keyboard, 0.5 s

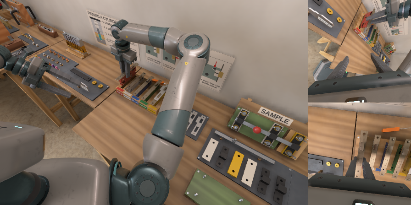R -166 580 672, -9 99 6, 82 10 -57, 22. L -366 494 474, 70 71 7, 71 -70 6, 88. Base. Camera 1537, -1 78 63, 100 1 0

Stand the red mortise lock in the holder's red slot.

R> d5 f3 s3 i3 j4 x21
